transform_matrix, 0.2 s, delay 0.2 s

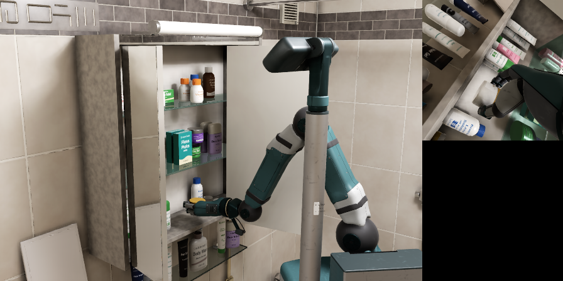R 440 427 65, 95 24 -18, -23 97 9, 53, tips 16 11 124, 21 78 126, 4 79 126. Camera -1052 516 623, 97 -9 -21, -9 -100 0
matrix: -0.193 -0.231 0.953 0.440 0.040 0.969 0.243 0.427 -0.980 0.085 -0.178 0.065; gripper: 0.053; thumb: 0.016 0.011 0.124; index: 0.021 0.078 0.126; middle: 0.004 0.079 0.126

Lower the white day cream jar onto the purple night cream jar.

matrix: -0.193 -0.212 0.958 0.420 0.043 0.974 0.224 0.382 -0.980 0.085 -0.179 0.149; gripper: 0.038; thumb: 0.016 0.022 0.124; index: 0.021 0.072 0.125; middle: 0.004 0.074 0.125
